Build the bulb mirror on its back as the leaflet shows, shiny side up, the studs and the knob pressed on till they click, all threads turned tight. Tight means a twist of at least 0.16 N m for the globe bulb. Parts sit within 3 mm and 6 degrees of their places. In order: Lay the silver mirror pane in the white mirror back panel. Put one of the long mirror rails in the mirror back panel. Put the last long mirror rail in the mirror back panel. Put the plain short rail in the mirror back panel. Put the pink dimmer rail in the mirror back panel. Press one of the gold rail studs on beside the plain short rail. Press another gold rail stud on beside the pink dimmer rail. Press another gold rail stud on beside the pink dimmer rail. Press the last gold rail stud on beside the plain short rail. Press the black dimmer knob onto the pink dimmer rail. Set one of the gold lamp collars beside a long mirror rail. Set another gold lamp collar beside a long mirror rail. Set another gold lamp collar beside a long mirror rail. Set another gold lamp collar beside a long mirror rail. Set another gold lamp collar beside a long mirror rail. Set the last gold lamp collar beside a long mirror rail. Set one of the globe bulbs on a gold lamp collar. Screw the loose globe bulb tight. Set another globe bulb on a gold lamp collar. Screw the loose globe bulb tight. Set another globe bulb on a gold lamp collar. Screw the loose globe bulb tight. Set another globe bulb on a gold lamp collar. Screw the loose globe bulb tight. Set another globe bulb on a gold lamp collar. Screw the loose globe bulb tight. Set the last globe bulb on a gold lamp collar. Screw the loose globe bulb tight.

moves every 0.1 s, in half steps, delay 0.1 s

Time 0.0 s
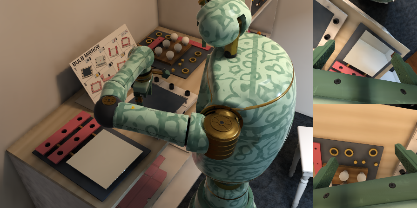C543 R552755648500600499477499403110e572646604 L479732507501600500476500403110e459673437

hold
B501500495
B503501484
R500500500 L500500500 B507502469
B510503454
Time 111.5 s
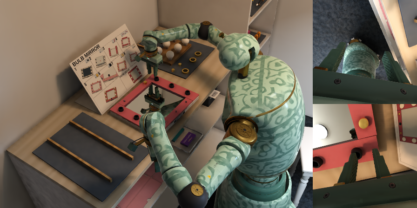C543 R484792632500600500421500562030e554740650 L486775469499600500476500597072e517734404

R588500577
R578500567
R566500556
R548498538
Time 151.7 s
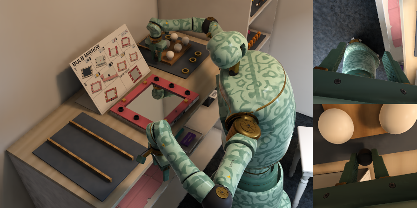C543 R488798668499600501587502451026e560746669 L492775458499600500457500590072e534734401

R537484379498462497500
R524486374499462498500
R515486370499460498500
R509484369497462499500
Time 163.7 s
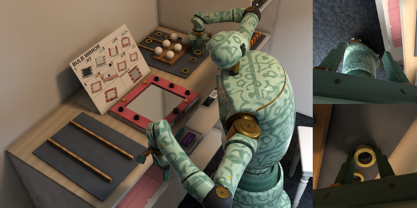C543 R547803690500600500600500504038e611729661 L492775458499600500457500590072e534734401

R447460439e480504510
R430484419497500499500
R419496409
R420498406
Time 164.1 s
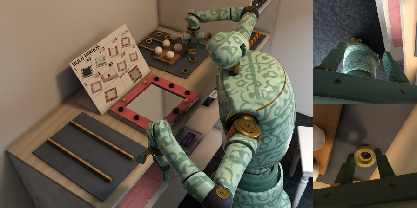C543 R536795678500600501600500504038e606729662 L492775458499600500457500590072e534734401

R420498406
R420498406
R419498405
R419498405
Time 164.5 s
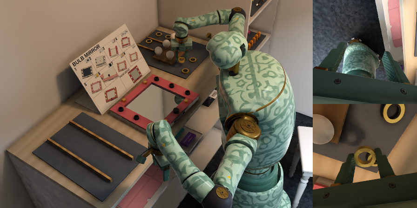C543 R519794658500600500600500504038e591734668 L492775458499600500457500590072e534734401

R420498406
R420498406
R419496405e377542485
R419496405499500498500
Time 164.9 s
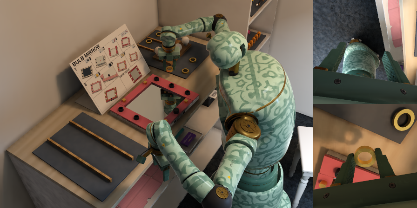C543 R502794638500600500600500504038e567744670 L492775458499600500457500590072e534734401

R419496405
R420498406
R422498407
R422496407
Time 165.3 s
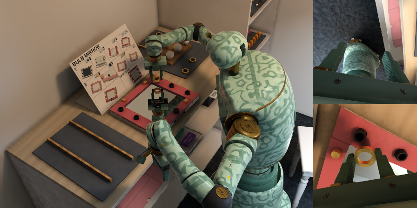C543 R485793617501600500600499504038e540751661 L492775458499600500457500590072e534734401

R420496406
R420498406
R420498406
R422498410
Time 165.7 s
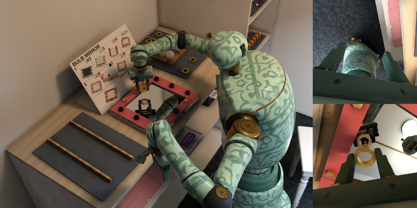C543 R468793597501600500600499504038e519752646 L492775458499600500457500590072e534734401

R423498411
R427498418
R441498433
R457498451
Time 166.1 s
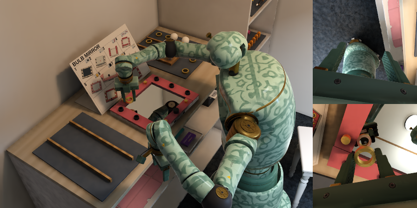C543 R451792578501600500600499504038e504750625 L492775458499600500457500590072e534734401

R471498469
R480498480
R486500485e494490483
R488500489e497486488
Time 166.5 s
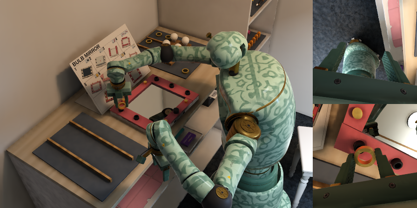C543 R444792569500600500600500504038e500748614 L492775458499600500457500590072e534734401

hold
hold
hold
hold
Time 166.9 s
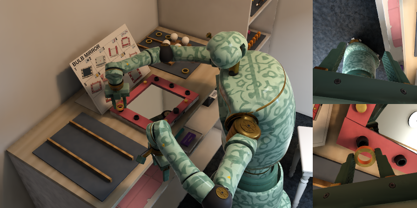C543 R443792568500600500600500504038e500746612 L492775458499600500457500590072e534734401

hold
R499504513
R498510523499500498500
R498518520
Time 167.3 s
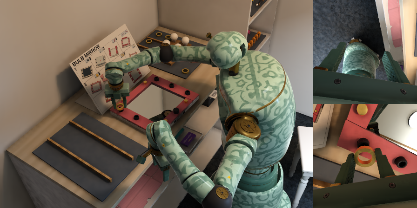C543 R442793569500600500600500504038e500747613 L492775458499600500457500590072e534734401

R500520512
R502518503
R502514499
R500506500
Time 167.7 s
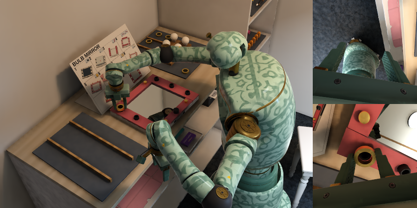C543 R442797571501600500600499504038e500749614 L492775458499600500457500590072e534734401

R500500500
hold
hold
R500506500
R500512500
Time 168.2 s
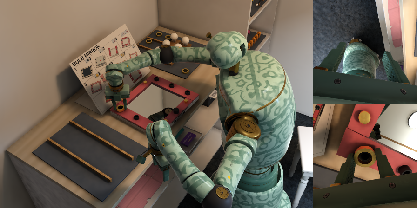C543 R442797571501600500600499504038e500750614 L492775458499600500457500590072e534734401

R503510501
R503506501
hold
R500502500
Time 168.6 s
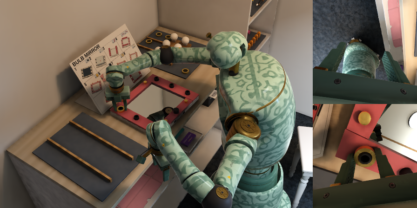C543 R442799571500600500600500504038e501751614 L492775458499600500457500590072e534734401

hold
hold
R502502499500500500514
hold
hold
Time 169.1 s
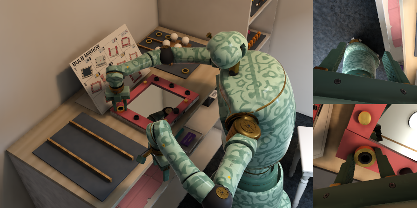C543 R442800571500600500600500504052e501751614 L492775458499600500457500590072e534734401

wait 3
R503490501
R505474504
R520466520
R547472544
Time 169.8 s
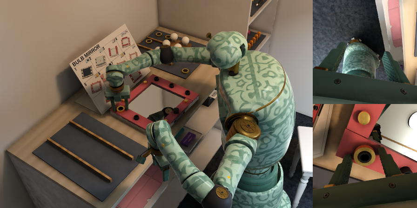C543 R443798572500600500600500504052e501750615 L492775458499600500457500590072e534734401

R570484567
R583494580
R591498584
R595498587
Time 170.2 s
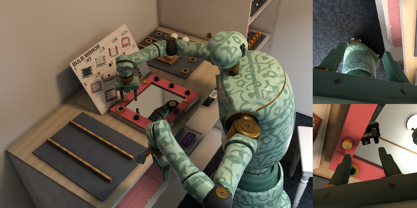C543 R455794584500600499600500504052e509749633 L492775458499600500457500590072e535734401

R595498587
R592500586
R592500586
R593498588502500499500
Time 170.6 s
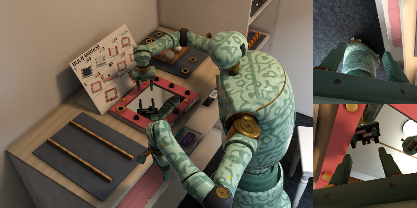C543 R475794602500600499600500504052e526750653 L492775458499600500457500590072e535734401

R594500585
R594500585
R592500586
R592498586
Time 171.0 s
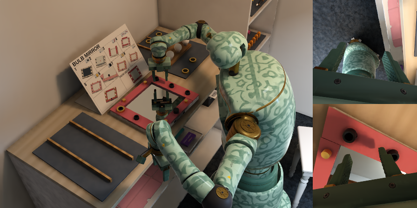C543 R494794621500600500600500504052e551748666 L492775458499600500457500590072e535734401

R592498586
R591498584
R580500575503500501500
R566498560
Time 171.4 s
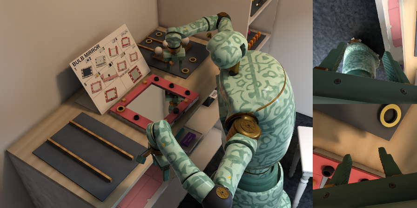C543 R513794639500600499600500504052e579740670 L492775458499600500457500590072e535734401

R549498545
R534498531
R522500519
R516500514
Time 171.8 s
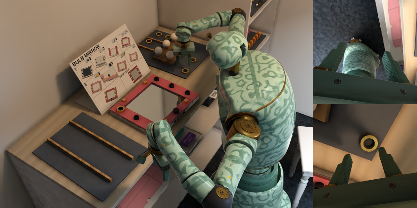C543 R524794649500600500600500504052e594734667 L492775458499600500457500590072e535734401

R511500510
hold
hold
hold
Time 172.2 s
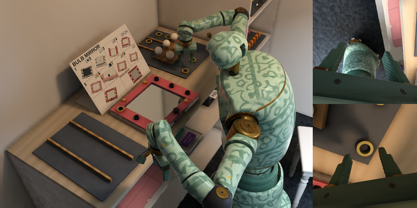C543 R526794651500600500600500504052e597733667 L492775458499600500457500590072e534734401

R498510497
R498524494
R500536493498500501500
R501542494
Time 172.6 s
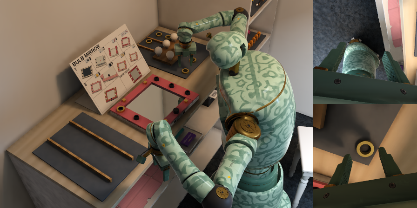C543 R526797651500600500600500504052e596733667 L492775458499600500457500590072e534734401

R501538497500500500500
R500530500
R500520500e497510502
R502512499
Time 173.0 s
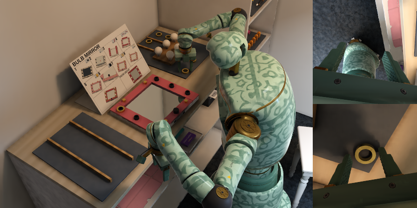C543 R526805650500600500600500504052e595734667 L492775458499600500457500590072e534734401

hold
hold
hold
R501500502500500500460
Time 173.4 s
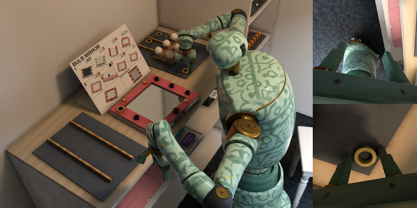C543 R526806650500600500600500504052e595735668 L492775458499600500457500590072e535734401

R501500502500500500460
R500498500500500500460
R500498500500500500490
R500498500500500500490
R502500499500500500490
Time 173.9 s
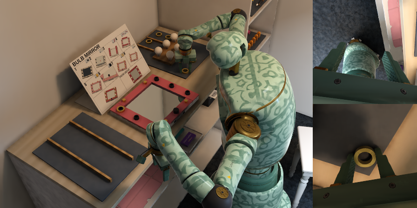C543 R526806650500600500600500504038e595735668 L492775458499600500457500590072e535734401

R502490499
R502474499
R497454492
R491440478
R481444448
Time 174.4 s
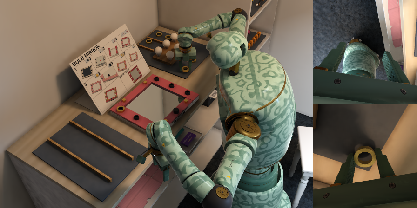C543 R526801650500600500600500504038e595735667 L492775458499600500457500590072e534734401

R469466418
R460486395
R457496387
R456498386
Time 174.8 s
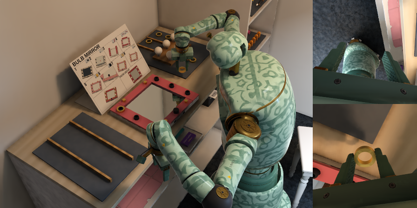C543 R520793634500600501600500504038e583738670 L492775458499600500457500590072e534734401

R457498383
R458498385e356538470
R458498385e359530456
R455498384499500498500e361524441
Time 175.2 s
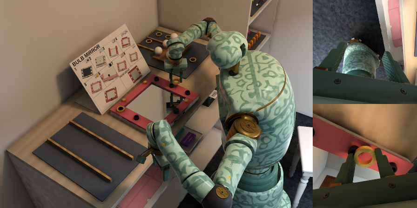C543 R511793610500600501600500504038e554747667 L492775458499600500457500590072e534734401

R456498386
R458498385
R459498386
R457498387
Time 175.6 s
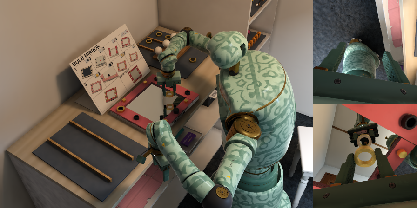C543 R502792585501600501600499504038e525752651 L492775458499600500457500590072e534734401

R456498386
R457498387
R458498392
R463496403
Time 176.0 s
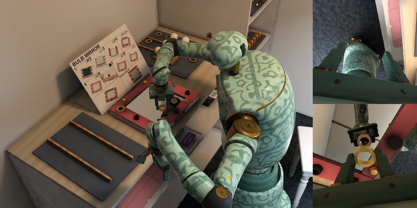C543 R493792561501600501600499504038e507752629 L492775458499600500457500590072e534734401

R470498422
R478500446
R484500463
R490498476
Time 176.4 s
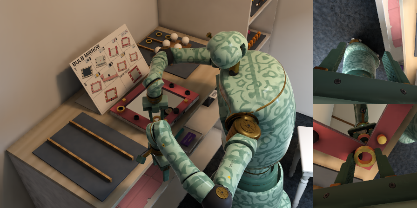C543 R487792543500600501600500504038e500751612 L492775458499600500457500590072e534734401

R494498483
R496500490
R498500497
hold
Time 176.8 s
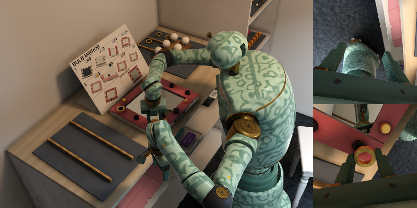C543 R485792539500600500600500504038e499751608 L492775458499600500457500590072e535734401

hold
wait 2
R491504508
R484510515
R487518513
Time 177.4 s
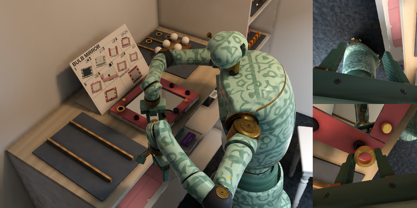C543 R484792539500600500600500504038e499751609 L492775458499600500457500590072e535734401

R495522508
R499520503
R501514502
R500506500
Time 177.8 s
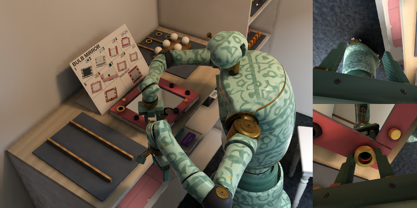C543 R482796541500600500600500504038e500754610 L492775458499600500457500590072e535734401

hold
hold
hold
R502506499
R503512501
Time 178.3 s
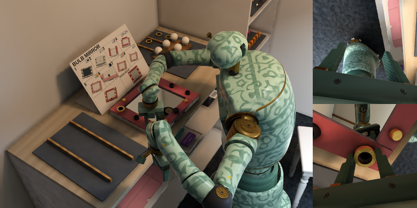C543 R482797541500600500600500504038e500754610 L492775458499600500457500590072e535734401

R501512502
R501506502
R500502500
hold
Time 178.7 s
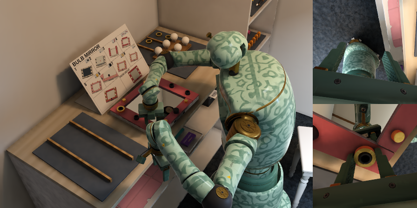C543 R482800541500600500600500504038e500756611 L492775458499600500457500590072e535734401

R502500499
hold
hold
hold
R503500501
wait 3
R501500502500500500514
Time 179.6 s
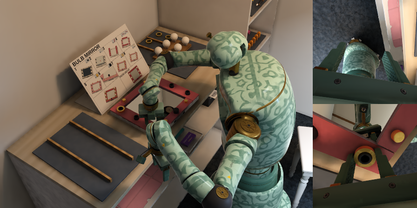C543 R482800541500600500600500504038e500756610 L492775458499600500457500590072e535734401

hold
hold
hold
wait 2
R502488499
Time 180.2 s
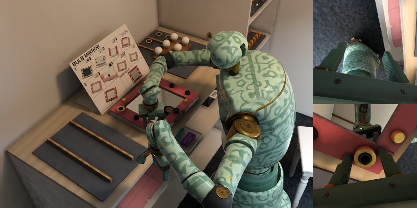C543 R482800541500600500600500504052e500756611 L492775458499600500457500590072e535734401

R502470499
R502446499
R500422500
R502418499
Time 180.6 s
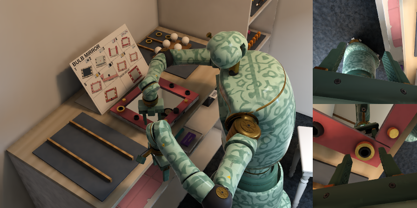C543 R482792541500600500600500504052e500752610 L492775458499600500457500590072e535734401

R502432499
R500452500
R501470502
R501484502
